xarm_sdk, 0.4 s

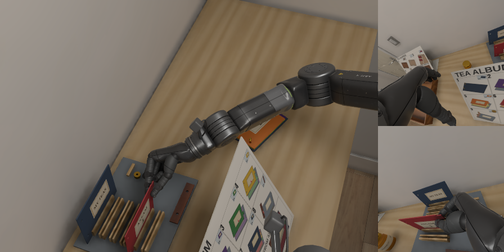R 681 -237 96, 47 75 -46, 81 -58 -12, 0, tips 15 39 125, 16 54 126, 6 43 74, -10 40 66, -21 39 59. L 588 171 318, 0 0 -100, -100 0 0, 96, tips 15 12 123, 21 -106 124, 4 -106 125, -13 -107 122, -28 -104 102. Base. Camera 649 405 1116, -6 -63 -78, -99 13 -2
right.set_servo_cartesian([681.2, -237.5, 96.4, -164.8, -61.9, 40.8])
right.set_gripper_position(0)
right.move_thumb(14.8, 39.0, 125.0)
right.move_index(16.2, 53.9, 126.2)
right.move_middle(6.2, 43.3, 73.8)
right.move_ring(-9.7, 39.9, 65.8)
right.move_little(-21.4, 38.7, 59.4)
left.set_servo_cartesian([587.6, 171.2, 317.9, 179.7, -0.1, -90.0])
left.set_gripper_position(850)
left.move_thumb(15.1, 12.0, 123.1)
left.move_index(21.1, -105.7, 124.2)
left.move_middle(4.0, -106.2, 125.3)
left.move_ring(-12.5, -106.9, 121.5)
left.move_little(-28.1, -104.4, 102.2)
base.move(0.0, 0.0, 0.0)

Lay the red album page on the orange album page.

right.set_servo_cartesian([679.7, -239.7, 104.1, -164.8, -61.8, 40.9])
right.move_thumb(19.7, 72.0, 106.6)
right.move_index(23.9, 18.5, 105.7)
right.move_middle(6.2, 43.4, 68.9)
right.move_ring(-9.7, 39.8, 61.0)
right.move_little(-20.2, 39.4, 55.2)
left.set_servo_cartesian([587.5, 171.2, 317.9, 179.7, 0.0, -90.0])
base.move(-0.1, 0.3, 0.0)
